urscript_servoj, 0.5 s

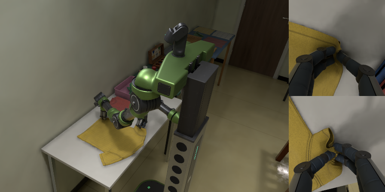R joints 13 -26 123 40 -94 96, 309 -200 17, 1 0 -100, -26 -97 -1, 0, tips 0 -11 145, 12 1 147, -12 2 145. L joints -29 33 55 32 -62 123, 597 -128 18, 0 0 -100, 22 -97 0, 0, tips 0 6 147, 12 -11 147, -12 -10 147. Torso joints 629. Base. Camera -407 1178 1328, 38 -74 -55, -86 -50 8
servoj([0.2261, -0.4551, 2.1443, 0.7041, -1.6321, 1.6726]) # right
rq_move(255) # right
set_thumb([0.000, -0.011, 0.145]) # right
set_index([0.012, 0.001, 0.147]) # right
set_middle([-0.012, 0.002, 0.145]) # right
servoj([-0.5108, 0.5677, 0.9586, 0.5668, -1.0878, 2.1507]) # left
rq_move(255) # left
set_thumb([0.000, 0.006, 0.147]) # left
set_index([0.012, -0.011, 0.147]) # left
set_middle([-0.012, -0.010, 0.147]) # left
set_torso([0.629])
set_base([0.000, 0.000, 0.0000])

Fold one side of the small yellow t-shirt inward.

servoj([0.1523, -0.4574, 2.2404, 0.6654, -1.6446, 1.8154]) # right
set_thumb([0.000, 0.012, 0.133]) # right
set_index([0.012, -0.017, 0.136]) # right
set_middle([-0.012, -0.013, 0.137]) # right
servoj([-0.4817, 0.5289, 1.0345, 0.6454, -1.1124, 2.1153]) # left
set_thumb([0.000, -0.020, 0.131]) # left
set_index([0.012, 0.010, 0.137]) # left
set_middle([-0.012, 0.009, 0.138]) # left
set_base([0.000, 0.000, -0.0002])
